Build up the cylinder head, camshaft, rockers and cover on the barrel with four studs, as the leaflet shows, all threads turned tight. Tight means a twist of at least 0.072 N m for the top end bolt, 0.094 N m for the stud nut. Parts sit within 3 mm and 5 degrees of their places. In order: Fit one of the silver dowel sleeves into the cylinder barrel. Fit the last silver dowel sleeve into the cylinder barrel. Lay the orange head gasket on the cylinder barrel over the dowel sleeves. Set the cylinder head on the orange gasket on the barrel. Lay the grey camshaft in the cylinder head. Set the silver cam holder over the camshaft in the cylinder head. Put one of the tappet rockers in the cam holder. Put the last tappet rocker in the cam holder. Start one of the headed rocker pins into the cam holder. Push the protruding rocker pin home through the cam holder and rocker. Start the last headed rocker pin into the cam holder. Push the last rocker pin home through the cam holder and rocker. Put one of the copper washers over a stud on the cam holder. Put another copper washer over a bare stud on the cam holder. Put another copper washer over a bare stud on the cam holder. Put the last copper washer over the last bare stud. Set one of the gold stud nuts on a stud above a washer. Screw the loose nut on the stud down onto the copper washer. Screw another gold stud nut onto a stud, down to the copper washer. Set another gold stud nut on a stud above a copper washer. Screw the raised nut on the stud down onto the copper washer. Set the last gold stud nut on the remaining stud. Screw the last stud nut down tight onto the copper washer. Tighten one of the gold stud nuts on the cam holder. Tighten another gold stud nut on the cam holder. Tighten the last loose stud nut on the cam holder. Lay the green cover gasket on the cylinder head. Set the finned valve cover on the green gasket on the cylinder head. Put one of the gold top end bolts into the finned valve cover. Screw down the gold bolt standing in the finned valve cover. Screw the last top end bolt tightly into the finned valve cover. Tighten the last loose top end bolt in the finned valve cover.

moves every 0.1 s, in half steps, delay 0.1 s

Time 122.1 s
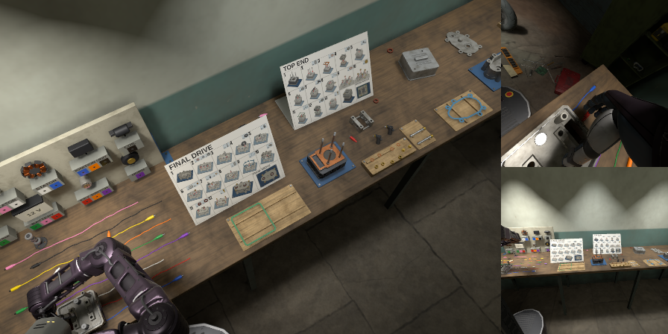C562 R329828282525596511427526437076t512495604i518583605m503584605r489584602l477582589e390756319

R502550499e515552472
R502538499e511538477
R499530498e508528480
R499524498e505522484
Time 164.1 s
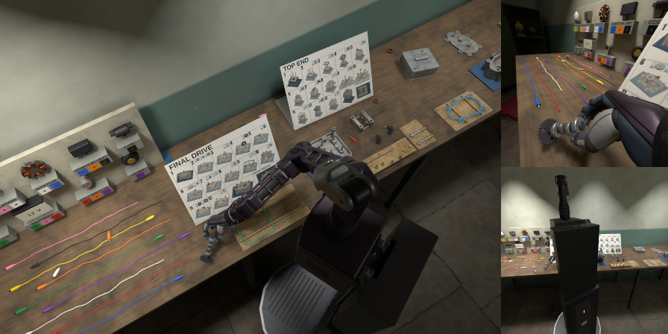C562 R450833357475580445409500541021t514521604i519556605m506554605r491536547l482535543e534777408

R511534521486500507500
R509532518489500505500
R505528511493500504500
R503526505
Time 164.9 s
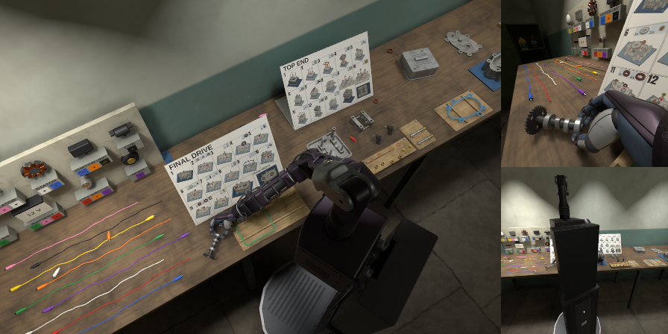C562 R453846364470569434409500541021t513522604i520556605m505554604r491536547l482535543e541783404

hold
hold
hold
hold
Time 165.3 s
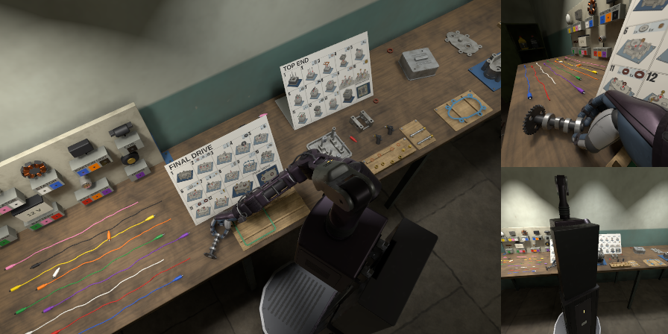C562 R453846364470570435409500541021t512522604i520556605m505553604r491536547l482535543e541783404

R498498496
hold
R498500496
hold
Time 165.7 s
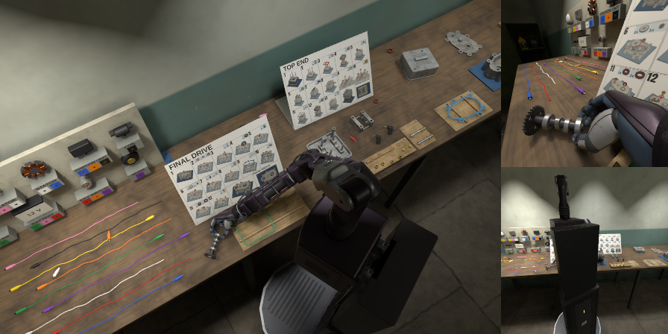C562 R453846364470570435409500541021t512522604i520556605m505553604r491536547l482535543e541783404

hold
R499500498t503513497i499489497
R499502498
R499504498
R501504497m500499500
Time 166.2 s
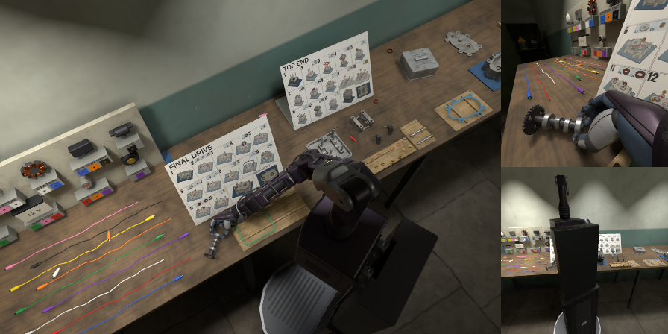C562 R453847364470570435409500541020t512522604i520556605m505553604r491536547l482535543e541783404

Ri498488497
Rt503513497m500498500
Rt503514496
Rm500498499
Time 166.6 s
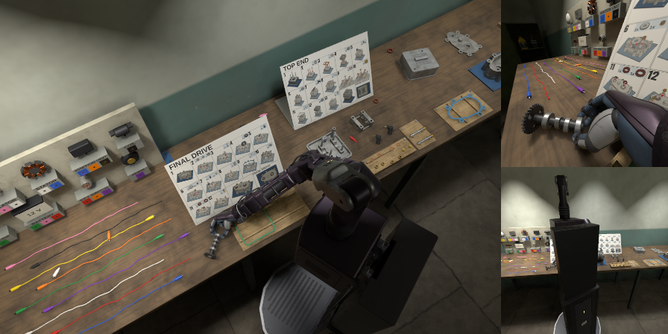C562 R453847364470570435409500541020t512522604i520556605m505553605r491536547l482535543e541784403

Rt503511497i499491497m500499499
Rt501504499i499497499
R499500498t500499500i500501500m500501500
Rt500497500i500503500m500503500
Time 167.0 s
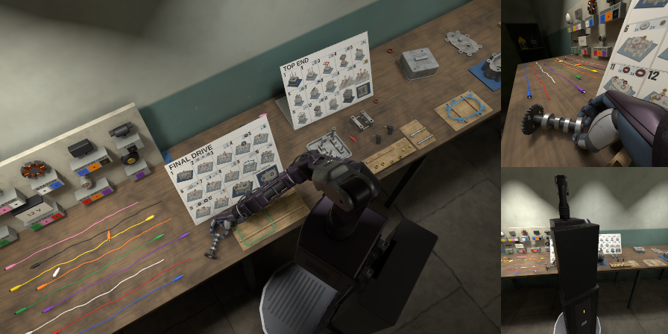C562 R453847364470570435409500541021t512522604i520557605m505553605r491536547l482535543e541784403

Rt500495500i500505500m500505500
Rt501487500i500512499m500516500r500500503l500499503
Rt501490500i500509500m500513501r500499503
Rt501494500r500498506l501498505
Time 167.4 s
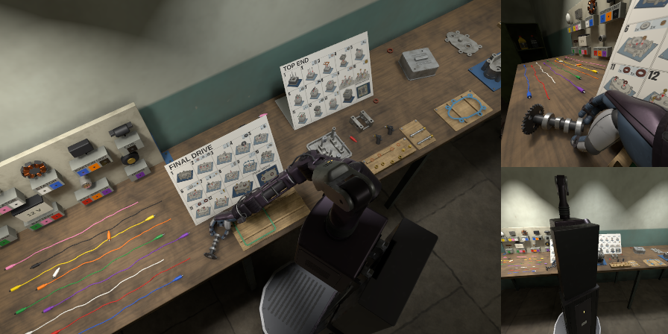C562 R453847364470570435409500541033t512516604i520563605m505560605r492536547l482535543e541784403

Rt500499500m500502500r500500503l500500503
Rr500500503
Rr500500502l500500501
Rl500500501
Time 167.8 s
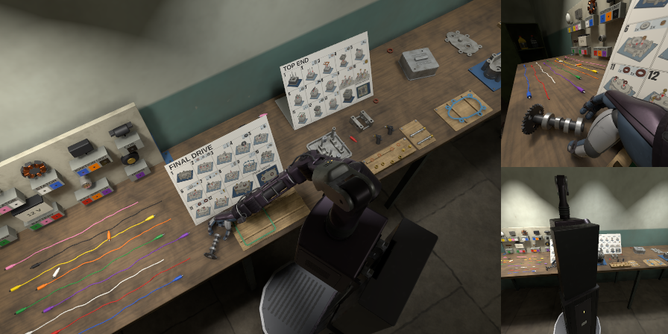C562 R453847364470570435409500541046t512510604i520569605m505568605r492535553l481534548e541784403

R499496498r500500502
R499478498l500500501
R501454497r500500501
R501430497
R501418497e500456545
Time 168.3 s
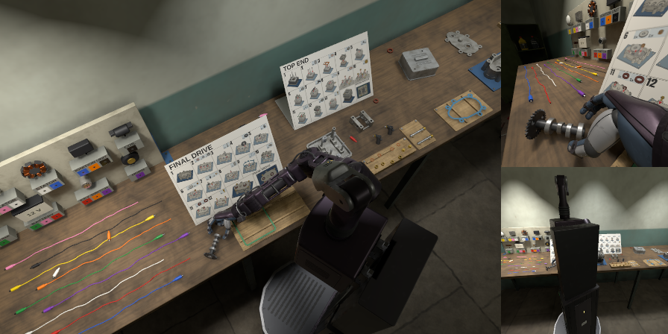C562 R453842364470570435409500541046t512510604i520569605m505568605r492534555l481534549e542782406

R499446498e498468530
Re497488511
hold
hold
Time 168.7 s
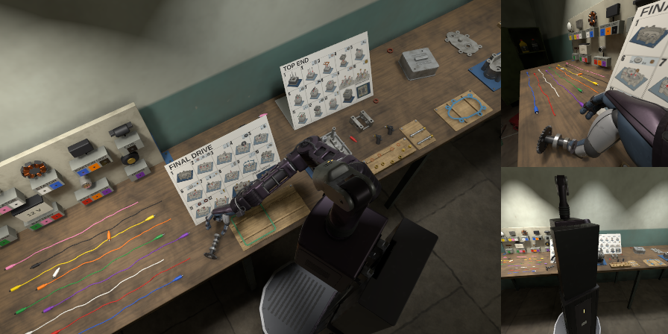C562 R453831364470570435409500541046t512510604i520569605m505568605r492534555l481534549e542776412

R501498497
Rt500495500i500506499m500503500r500499501
Rt500481499i499521496m500514499r500499511l501498505
Rt500468492i498533489m499528494r498521536l500505526
Rt500466486i498534486m499534489r497553540l495535538
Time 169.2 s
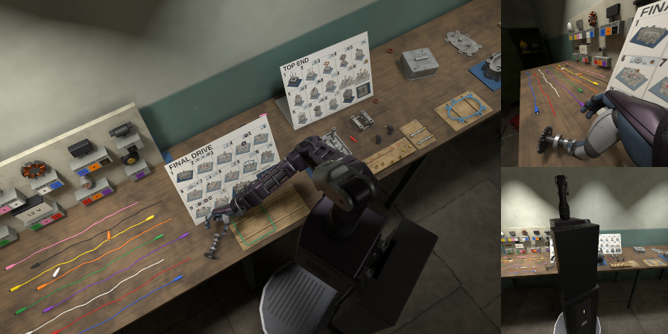C562 R453831364470570435409500541057t512505605i520576605m505572605r492533558l482533550e542775412

Rt499476487i498522488m499529487r496576519l492568519
Rt500488491r500560498l492566496
Rl495541481
Rt501498496i500501499r501509494l500512489
